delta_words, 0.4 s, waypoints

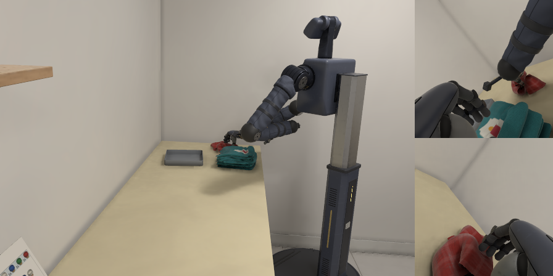R 153 670 2500, -28 88 39, -52 -47 71, 43, tips 15 18 124, 21 76 125, 4 76 125, -12 77 121, -27 78 109. L 326 549 2175, -36 85 39, 57 53 -63, 30, tips 15 -24 124, 21 -69 125, 4 -69 125, -12 -69 121, -28 -71 109. Base. Camera 726, 1 24 97, 100 -3 0

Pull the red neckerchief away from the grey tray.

R left 1 down 1 tipaway 5 tipleft 4 close 1t500500500m500500500l500500500 L right 0 close 1t500500500i500500500m500500500r500500500l500500500 B500500500
